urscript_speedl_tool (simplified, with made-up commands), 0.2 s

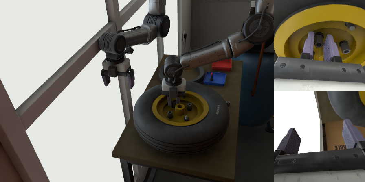R -127 585 870, 0 100 0, 94 0 -33, 94. L 91 725 900, 0 100 0, 99 0 -16, 24. Camera 837, -6 59 81, 100 10 0

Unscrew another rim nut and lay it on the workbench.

right: speedl(in_tool([0.000, 0.000, 0.000, 0.00, 0.00, 0.00]), a=5)
right: rq_move(0)
left: speedl(in_tool([-0.007, 0.000, -0.001, -0.01, -0.03, 2.25]), a=5)
left: rq_move(191)
